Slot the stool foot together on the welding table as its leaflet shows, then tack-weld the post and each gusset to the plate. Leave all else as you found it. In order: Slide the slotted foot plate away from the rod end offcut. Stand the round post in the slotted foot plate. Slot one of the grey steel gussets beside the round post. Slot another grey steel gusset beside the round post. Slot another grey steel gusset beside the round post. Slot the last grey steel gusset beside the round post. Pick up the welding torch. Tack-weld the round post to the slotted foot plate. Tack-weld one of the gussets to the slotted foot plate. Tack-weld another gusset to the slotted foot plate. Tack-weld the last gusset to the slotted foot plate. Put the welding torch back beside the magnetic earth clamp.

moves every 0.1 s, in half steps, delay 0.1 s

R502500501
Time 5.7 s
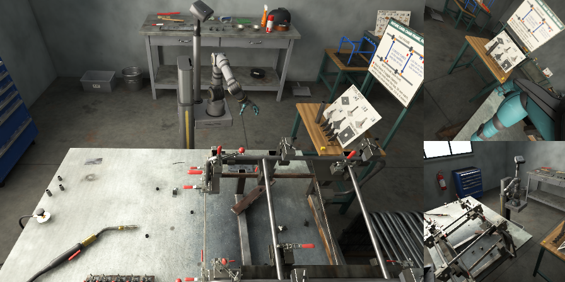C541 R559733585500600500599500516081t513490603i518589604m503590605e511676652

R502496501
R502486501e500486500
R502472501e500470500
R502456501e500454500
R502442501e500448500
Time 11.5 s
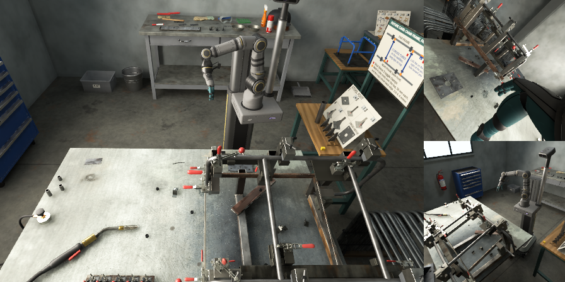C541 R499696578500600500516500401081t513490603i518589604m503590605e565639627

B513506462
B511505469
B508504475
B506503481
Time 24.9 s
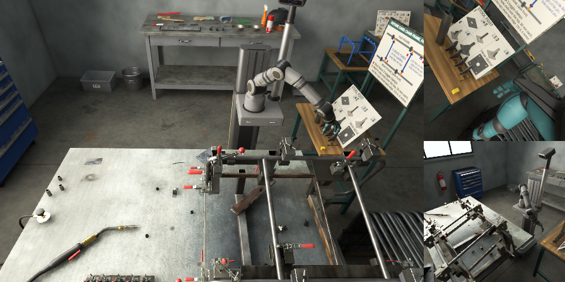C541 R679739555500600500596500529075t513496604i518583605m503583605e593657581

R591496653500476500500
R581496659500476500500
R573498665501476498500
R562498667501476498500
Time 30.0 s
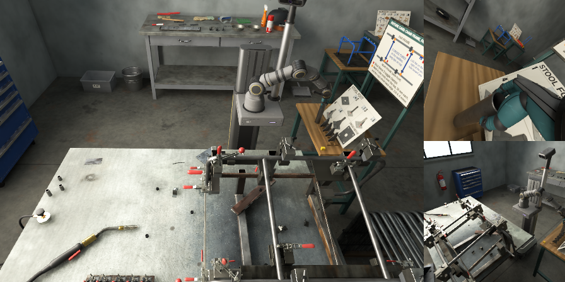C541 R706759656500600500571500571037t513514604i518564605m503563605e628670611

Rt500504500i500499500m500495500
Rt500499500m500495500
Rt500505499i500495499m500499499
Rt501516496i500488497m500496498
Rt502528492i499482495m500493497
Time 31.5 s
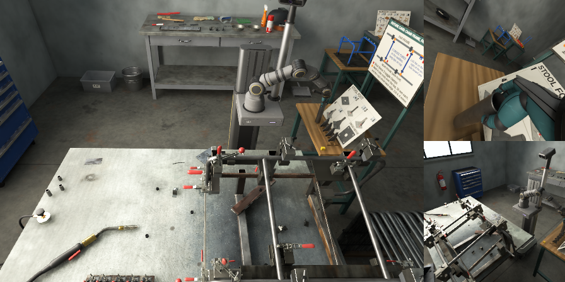C541 R706757656499600500571500571030t512518604i519561605m503559605e627669612

R442390493
R432382483500502500500
R434392455500510500500t505527491
R445410420500518500500
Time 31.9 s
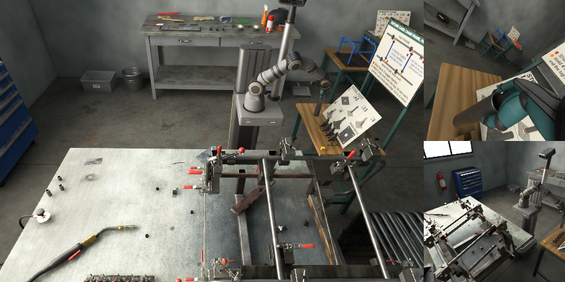C541 R697740654500600500571500570030t512518604i519561605m503559605e617657611

R467440388500528500500
R485464366499532502500
R496482355499536502500
R498490351499538502500
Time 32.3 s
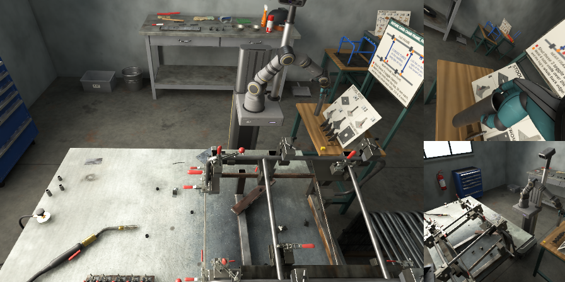C541 R692731637500600500581500559030t513518604i519561605m503558604e604648608

R491492351500538500500
R484492353500538500500e473492485
R476492353500538500500e472490489
R467494354500538500500
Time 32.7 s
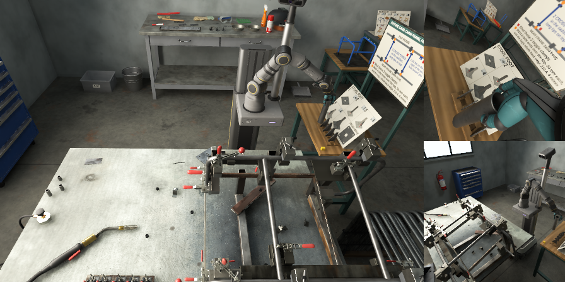C541 R691730613500600500592500540030t513518604i519561605m503558604e599647604

R460494356500538500500
R455494359500538500500
R448494361500538500500
R442494363500538500500
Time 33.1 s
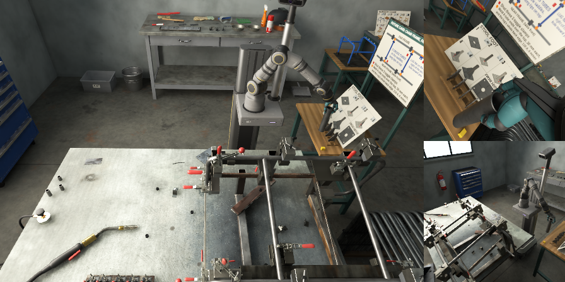C541 R685730590500600501598500520030t513518604i519561605m503558604e594645602

R434496367499540502500
R426496373498540501500
R419496377498540501500
R414496379500538500500
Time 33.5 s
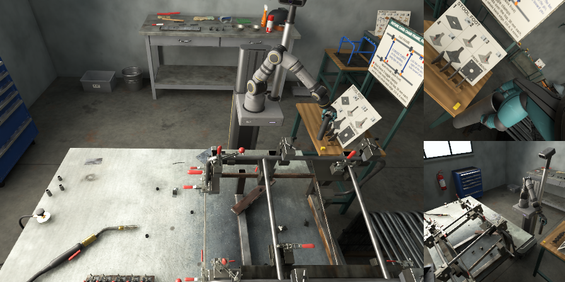C541 R672729566500600500600500494030t513518604i519561605m503558604e588644600

R408496384500540500500
R402498389500540500500
R394498394500540500500i497479493m502492498
R388498401500540500500
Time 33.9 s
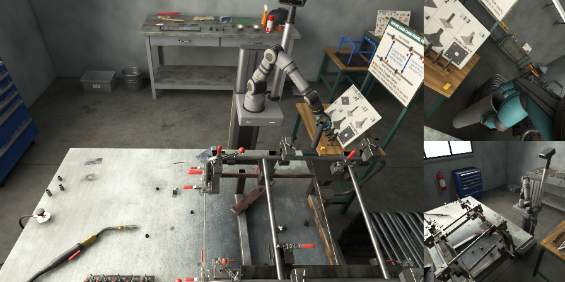C541 R657729547500600500596500472030t513517604i519561605m503558604e583643600

R384498408500540500500
R380500413500540500500
R377500418500540500500t502528491i499480494
R378500427499538502500
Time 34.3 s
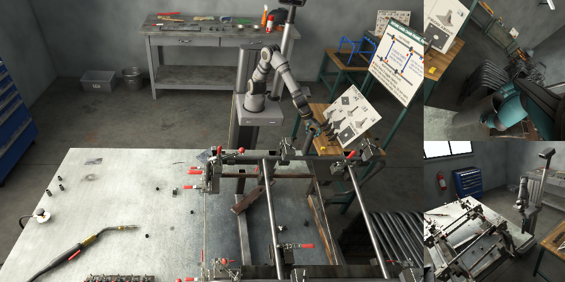C541 R640730534500600501589500454030t515517604i517561605m504559605e580643600

R410500452499528502500
hold
R482498490
hold
